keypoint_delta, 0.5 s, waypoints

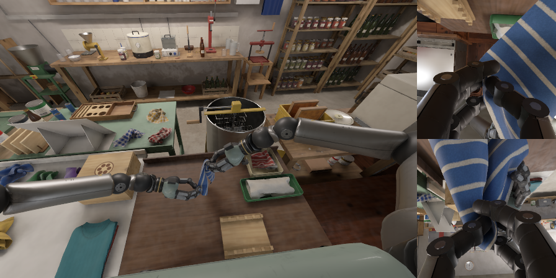R 13 498 323, -78 62 -9, 11 0 -99, 0, tips 0 -3 144, 23 -5 143, 0 14 149, -23 -4 143. L -53 607 260, 95 33 0, 0 1 100, 0, tips 0 8 146, 23 5 144, 0 -10 149, -23 4 144. Base. Camera 778, 0 73 69, 100 0 0

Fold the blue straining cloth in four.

R500500500500500500500500500t500516491i500500500m500482493r500499500 L499500500t500486493i500501500m500515494r500501499 B500500500
